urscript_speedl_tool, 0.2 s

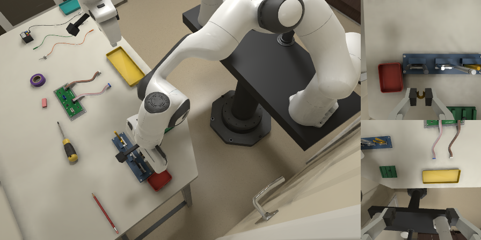R -282 618 625, -2 100 -8, -55 6 83, 80. L -180 846 278, -29 93 -22, -60 0 80, 13. Camera 935, -5 90 44, 100 6 0

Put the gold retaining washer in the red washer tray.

speedl(in_tool([0.000, 0.001, 0.000, 0.00, 0.00, 0.00]), a=5) # right
rq_move(0) # right
speedl(in_tool([-0.050, -0.135, 0.010, 0.00, 0.00, 0.00]), a=5) # left
rq_move(255) # left
